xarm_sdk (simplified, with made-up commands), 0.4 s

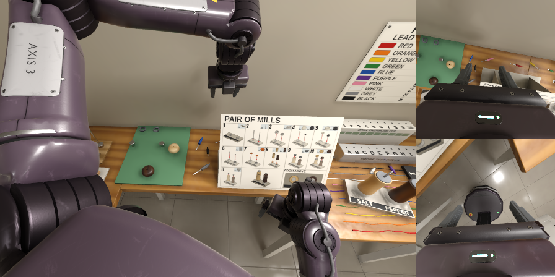R 371 -55 90, 0 0 -100, 0 -100 0, 110. L 573 279 323, 37 26 -89, 59 -81 0, 62. Base. Head 33 49. Camera 122 47 679, 54 36 -76, 55 -84 0
right.set_servo_cartesian([371.3, -54.9, 90.2, 179.7, 0.2, 0.0])
right.set_gripper_position(850)
left.set_servo_cartesian([573.3, 279.1, 323.2, 179.7, -26.9, 36.2])
left.set_gripper_position(481)
base.move(0.0, 0.0, 0.0)
head.move(33.2, 49.2)

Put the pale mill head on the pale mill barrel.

right.set_servo_cartesian([370.7, -56.1, 90.3, 179.9, 0.1, 0.0])
left.set_servo_cartesian([572.9, 277.5, 324.1, 179.8, -27.0, 36.2])
base.move(-26.5, 50.7, 9.8)
